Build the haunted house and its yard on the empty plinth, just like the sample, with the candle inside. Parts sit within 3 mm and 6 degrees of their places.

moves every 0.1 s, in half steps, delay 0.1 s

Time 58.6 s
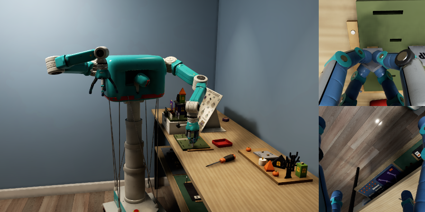C514 R425577639500600500599500512126t500427623i572500623m500572623r428500623e357541652 L552654654503600501419501559005t500509622i509500622m500491622r492500622e570576719

Li486502492m502512493r512502493
Li486502492m502512493r512502493
Li486502492m502512493r512502493
Lt501492496i486502492m502512493r512502493
Lt500495497i490501494m502509495r508501495
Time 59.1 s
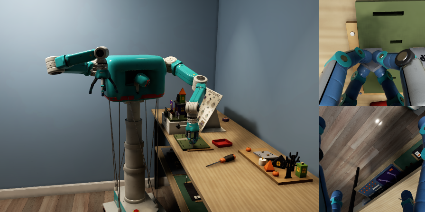C514 R425577639500600500599500512126t500427623i572500623m500572623r428500623e357541652 L552655654503600501419501559005t500509622i509500622m500491622r492500622e570577719

Lt500498499i497500499m501503499r503500499
Lt500501500i501500500m500499500r499500500
Lt500502500i502500500m500498500r498500500
Lt500503500i503500500m500497500r497500500
Lt500504500i504500500m500496500r496500500
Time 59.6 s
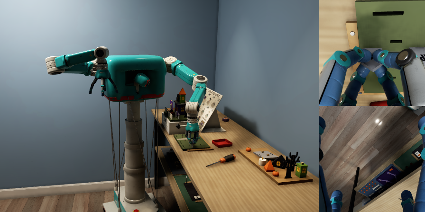C514 R425577639500600500599500512126t500427623i572500623m500572623r428500623e357541652 L552654654503600501419501559008t500511622i511500623m500490623r490500623e570577719

hold
L498498502t500501500
Lt500501500i503500500m500497500r497500500
Lr497500500
L500492500t500505501i505500500m500495500r494500500
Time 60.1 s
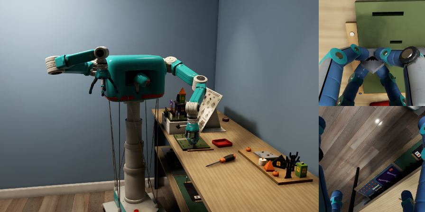C514 R425577639500600500599500512126t500427623i572500623m500572623r428500623e357541652 L552655654503600501419501559015t500515622i514500623m500486623r486500623e570577719

L500472502m500495500
L503450506
L514438519500502500500
L530434537500504502500
L551434561500508502500e569454557
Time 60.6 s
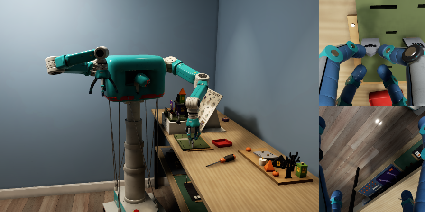C514 R425577639500600500599500512126t500427623i572500623m500572623r428500623e357541652 L554646655503600501420501559026t500519623i519500623m500481623r481500623e574572721

L567436579500510502500e577450580
L572438587500512502500e572450591
L572436589500512500500
L572436589500512500500
L574436588500510502500
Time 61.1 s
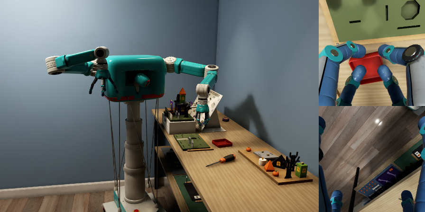C514 R425577639500600500599500512126t500427623i572500623m500572623r428500623e357541652 L571629675502600500426501567026t500520623i519500623m500480623r480500623e593559742

L574436586502510502500
L574436586502512502500
L572438587500512502500
L574436588500512500500
L574436586500512500500
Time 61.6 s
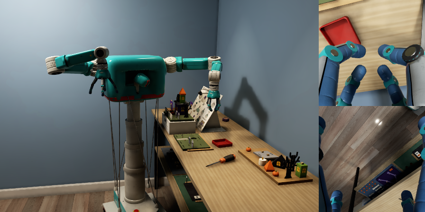C514 R425577639500600500599500512126t500427623i572500623m500572623r428500623e357541652 L591612699501600500433500574026t500520623i519500623m500480623r480500623e601546770

L572438587500510502500
L574436586500510502500
L574438586502512500500
L572448585500512500500
L567460581500510502500
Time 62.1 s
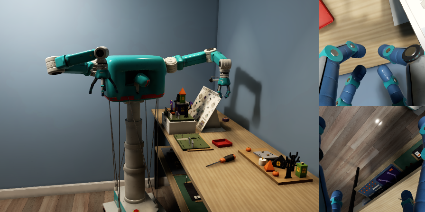C514 R425577639500600500599500512126t500427623i572500623m500572623r428500623e357541652 L612596722500600500442500581026t500520623i519500623m500480623r480500623e597533793

L553474565500508500500
L537486544500506500500
L519492522502504500500
hold
L500498500
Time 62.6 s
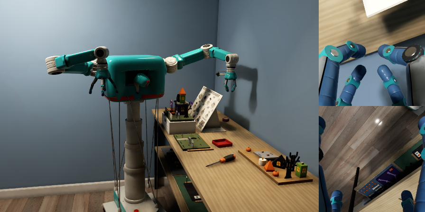C514 R425577639500600500599500512126t500427623i572500623m500572623r428500623e357541652 L624590737500600500447500585026t500520623i519500623m500480623r480500623e593528802

hold
hold
hold
B498500504
B493500516
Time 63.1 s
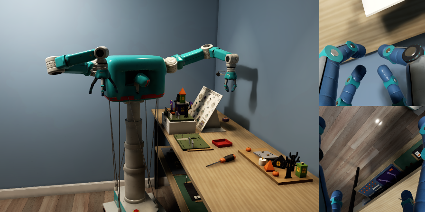C514 R425577639500600500599500512126t500427623i572500623m500572623r428500623e357541652 L625590737500600500448500585026t500520623i519500623m500480623r480500623e593528802

B487500534
R499496508 L497496510 B481500549
L497496510 B476501560
B473502571
R502498498 B472503579
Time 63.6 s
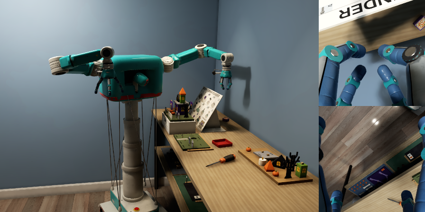C514 R434577644500600500597500523126t500427623i572500623m500572623r428500623e364541648 L620590763500600500438500579026t500520623i519500623m500480623r480500623e582528824

L502500500 B472503584
L500498502 B474504585
B478506580
B483507569
B490508554
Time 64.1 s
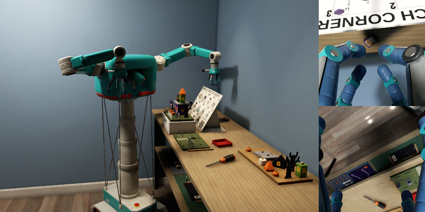C514 R449576653500600500591500542126t500427623i572500623m500572623r428500623e380541643 L607590808500600500424500565026t500520623i519500623m500480623r480500623e557527860

L501498496
R501498498
L504500493
R494498500 L499496496
hold
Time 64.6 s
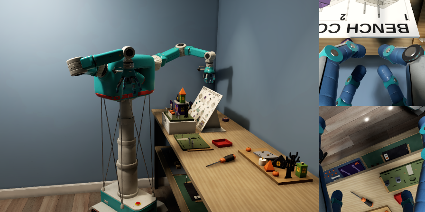C514 R459577655500600500586500551126t500427623i572500623m500572623r428500623e390541640 L602590824500600500418500557026t500520623i519500623m500480623r480500623e547528872

hold
hold
hold
hold
hold
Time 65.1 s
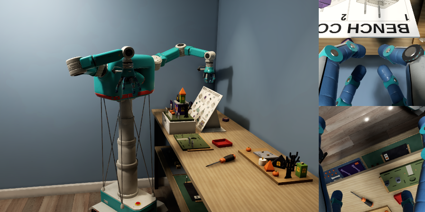C514 R458577655500600500586500551126t500427623i572500623m500572623r428500623e390541640 L602590824500600500418500557026t500520623i519500623m500480623r480500623e547528872

L493500529 B500500500
L486502558
L476504591
L471508613
L473522615
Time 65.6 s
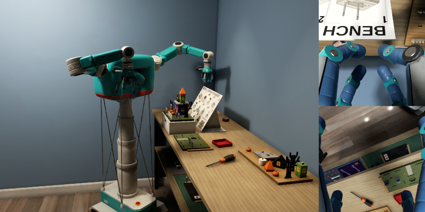C514 R458577656500600500586500551126t500427623i572500623m500572623r428500623e390541640 L599591836500600500418500557026t500520623i519500623m500480623r480500623e540523876

L475540607
L477564602
L476580597
L476588597
L476588597
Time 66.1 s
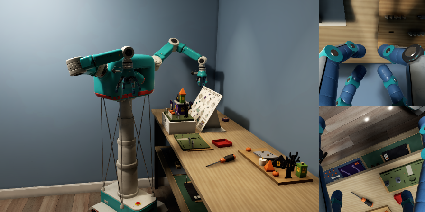C514 R458577656500600500586500551126t500427623i572500623m500572623r428500623e390541640 L593605865500600500418500557026t500520623i519500623m500480623r480500623e530518880

L476588597
L479586596
L479584594500500500500
L480578586
L483560568
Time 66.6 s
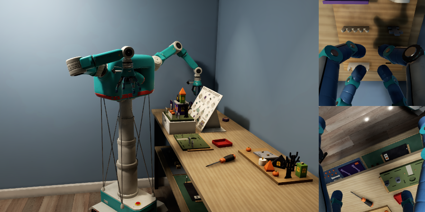C514 R458577656500600500586500551126t500427623i572500623m500572623r428500623e390541640 L587630891500600500418500557026t500520623i519500623m500480623r480500623e537525880

L488540546
L495520524
hold
L498498499
hold
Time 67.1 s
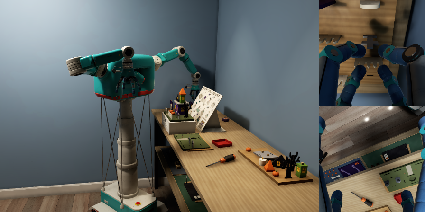C514 R458577656500600500586500551126t500427623i572500623m500572623r428500623e390541640 L585640902500600500418500557026t500520623i519500623m500480623r480500623e542532878

hold
hold
L500498500
hold
L500498500
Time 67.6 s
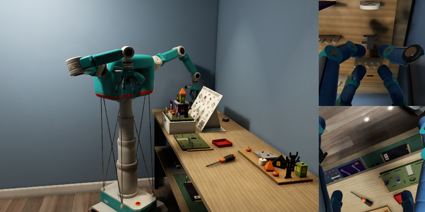C514 R458577656500600500586500551126t500427623i572500623m500572623r428500623e390541640 L585640902500600500418500557026t500520623i519500623m500480623r480500623e542532878

hold
hold
L503510499
L503524497
L505534497500502500500
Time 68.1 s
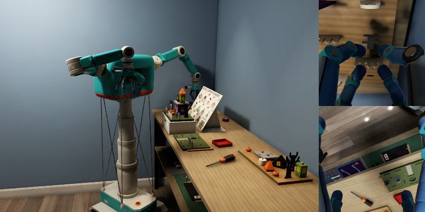C514 R458577656500600500586500551126t500427623i572500623m500572623r428500623e390541640 L585641902500600500418500557026t500520623i519500623m500480623r480500623e543533878

L504538499
L500538500
L498534499
L499526502
L500520500
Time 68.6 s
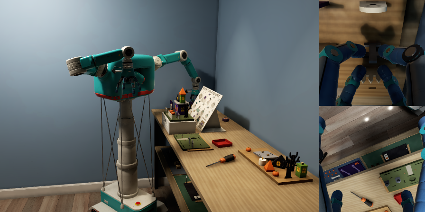C514 R458577656500600500586500551126t500427623i572500623m500572623r428500623e390541640 L586651901500600500418500557026t500520623i519500623m500480623r480500623e547541876

L500510500
L500502500
hold
hold
Lt500496500i497500500m500503500r504500500
Lt500495500i496500500m500504500
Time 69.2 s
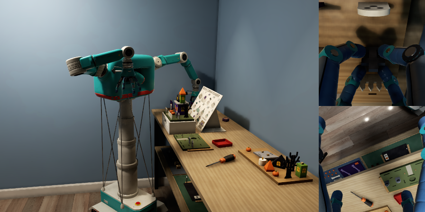C514 R458577656500600500586500551126t500427623i572500623m500572623r428500623e390541640 L586654901500600500418500557026t500520623i519500623m500480623r480500623e547544877

Lt500495500i496500500r504500500
Lt500495500i496500500m500504500r505500500
Lt500495500i495500500m500504500r505500500
Lt500495500m500504500r505500500
Lt500495500i495500500m500505500r505500500
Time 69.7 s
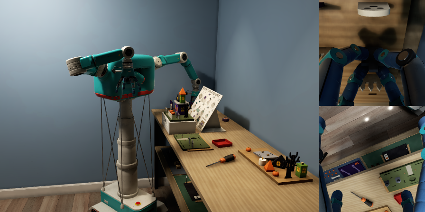C514 R458577656500600500586500551126t500427623i572500623m500572623r428500623e390541640 L586654901500600500418500557013t500512623i514500623m500485623r487500623e547544877

Lt500495500i495500500m500505500r505500500
Lt500500499i495500500m500505500r500500499
Li495500500m500500499r500500499
Lt500495497i496500497m500505497r506500497
Lt500490496i491500494m500510494r513500494
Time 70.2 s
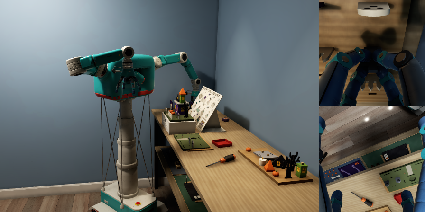C514 R458577656500600500586500551126t500427623i572500623m500572623r428500623e390541640 L586654901500600500418500557008t500510623i509500624m500488623r488500623e547544877

Lt500487494i486500490m500515491r517500491
hold
L499494502i487500492m500514492
L498474499r515500492
L495450494
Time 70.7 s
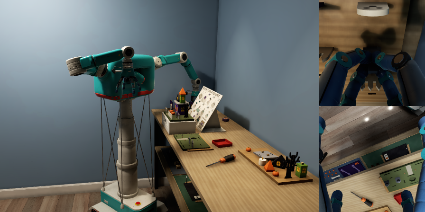C514 R458577656500600500586500551126t500427623i572500623m500572623r428500623e390541640 L586654901500600500418500557004t500508623i508500622m500490622r490500623e547544877

L489430474501498498500
L479422452500496500500
L470416428498494499500
L465414412498494499500e451410495
L464412405500494500500
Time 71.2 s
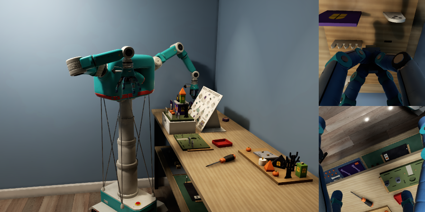C514 R458577656500600500586500551126t500427623i572500623m500572623r428500623e390541640 L581634889501600500416501555004t500508623i508500622m500490622r491500623e538525879

L467414404499492502500
L472414401499492502500
L472416401499492502500
L474416402498492499500m499513493
L476416402498494499500
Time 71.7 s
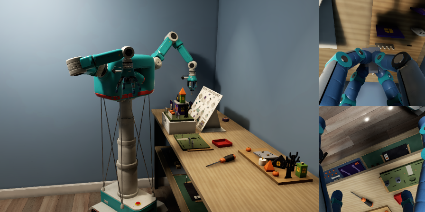C514 R458577656500600500586500551126t500427623i572500623m500572623r428500623e390541640 L572611862500600500413500550004t500508623i508500622m500490622r491500623e526504873

L480422402497494501500
L483436399499492502500e480492504
L486466391500492500500e510518516
L490492384498492499500
L493510381497492501500
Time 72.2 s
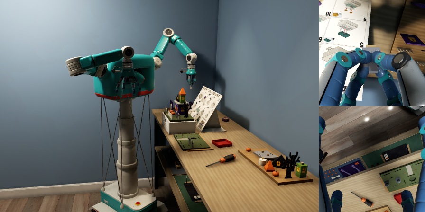C514 R458577656500600500586500551126t500427623i572500623m500572623r428500623e390541640 L567595834501600501410500544004t500508623i508500622m500490622r491500623e520498870

L495516381499492502500
L499514401500492500500
L502510427
L501506444498496499500m499513493r515501491
L502504446498494499500m499513493r515501491e566656510
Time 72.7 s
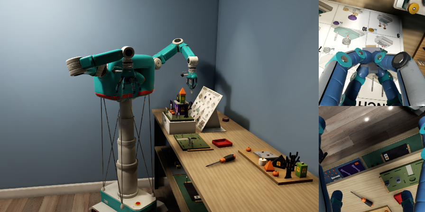C514 R458577656500600500586500551126t500427623i572500623m500572623r428500623e390541640 L566599808500600501408500539004t500508623i508500622m500490622r491500623e541518871

L506506439498494499500m499513493r515501491e565650480
L507512416500496500500m499513493r515501491e573636435
L508516394500494500500i487501492m499513493r515501491
L513516378501492498500i487501492m499513493r515501491
L518516374501492498500i487501492m499513493r515501491e552556372
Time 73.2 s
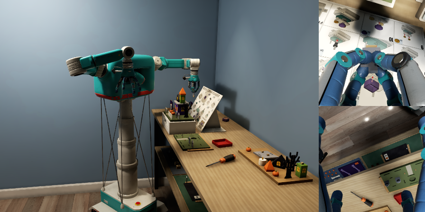C514 R458577656500600500586500551126t500427623i572500623m500572623r428500623e390541640 L568602785500600500406500533004t500508623i508500622m500490622r491500623e560556861

L522516375500494500500i487501493m499513493r515501491e539530374
L524514382498494499500i487501493m498513493r515501491
L521512406498494499500i487501492m498513493r515501491
L516508436498496499500i487501492m498513493r515501491
L508504467i487501492m498513493r515501491
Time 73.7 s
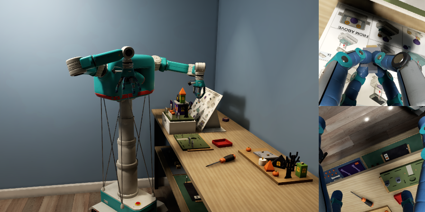C514 R458577655500600500586500551126t500427623i572500623m500572623r428500623e390541640 L574607755500600501404500527004t500508623i508500622m500490622r491500623e569566828

Li487501492m498513493r515501491
Li487501492m498513493r515501491
Li487501492m498513493r515501491
Li487501492m498513493r515501491
Li487501492m498513493r515501491
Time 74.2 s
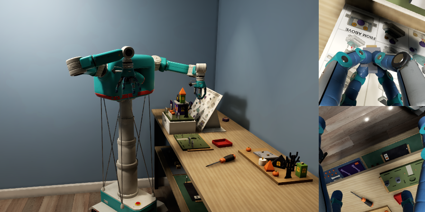C514 R458577656500600500586500551126t500427623i572500623m500572623r428500623e390541640 L575607753500600500404500527004t500508623i508500622m500490622r491500623e569567824

Li487501492m498513493r515501491
Li487501492m498513493r515501491
L499496504i487501492m498513493r515501491
Li487501492m498513493r515501491
Li487501492m498513493r515501491
Li487501492m498513493r515501491
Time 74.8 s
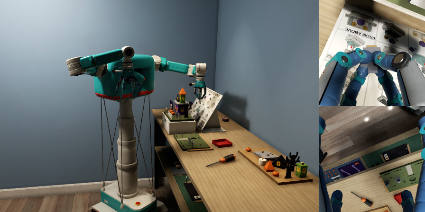C514 R458577656500600500586500551126t500427623i572500623m500572623r428500623e390541640 L575607753500600500404500527004t500508623i508500622m500490622r491500623e569567824

Li487501492m498513493r515501491 B501500498
Li487501492m498513493r515501491 B504500489
Li487501492m498513493r515501491 B508500473
R498498499 L499498498i487501492m498513493r515501491 B512499457
L497498495i487501492m498513493r515501491 B516498446
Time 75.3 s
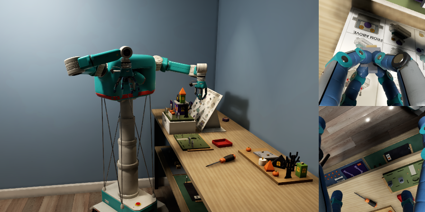C514 R454577654500600500589500546126t500427623i572500623m500572623r428500623e387541640 L576607745500600499405500531004t500508623i508500622m500490622r491500623e572567819

R499500498 Li487501492m498513493r515501491 B520496438
L501498496i487501492m498513493r515501491 B522495434
Li487501492m498513493r515501491 B523493436
Li487501492m498513493r515501491 B522491447
L500498502i487502492m498513493r515501491 B521488458
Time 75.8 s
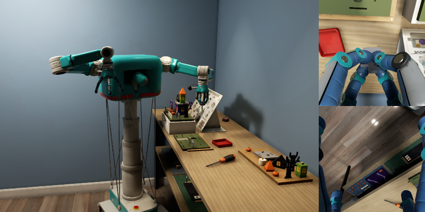C514 R429577647500600500598500520126t500427623i572500623m500572623r428500623e362541653 L571607700500600500417500556004t500508623i508500622m500490622r491500623e588567775

Lt499490494i487502492m498513493r515502491 B518487467
Lt499490494i487502492m498513493r515502491 B513485478
Lt499490494i488502492m498513493r515502491 B507483492
R501496504 L501496506t499490494i488502492m498513493r515502491 B502482506
Lt499490494i488502492m498513493r515502491
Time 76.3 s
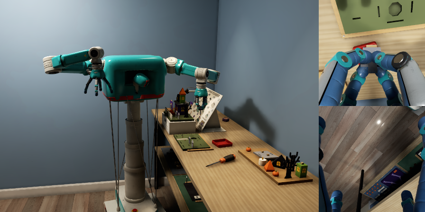C514 R418577643500600500600500505126t500427623i572500623m500572623r428500623e349541661 L566607675500600500427500568004t500508623i508500622m500490622r491500623e594567742

L499496506t499490494i488502493m498513493r515502491
Lt499490494i488502493m498512493r515502491
Lt499490494i488502493m498512493r516502491
Lt499490494i488502493m498512493r516502491
Lt499490494i488502493m498512493r515502491
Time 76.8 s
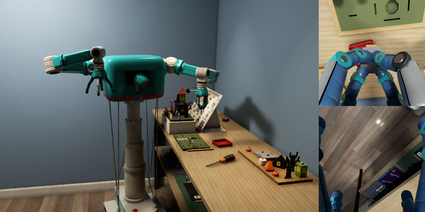C514 R420577643500600500600500507126t500427623i572500623m500572623r428500623e352541658 L567607678500600500425500566004t500508623i508500622m500491622r491500623e594567745

Lt499490494i488502493m498512493r515502491
Lt499490494i488502493m498512493r515502491
Lt499490494i488502493m498512493r516502491
Lt499490494i488502493m498512493r516502491 B500500500
L491512495500498500500i488502493m498512493r516502491
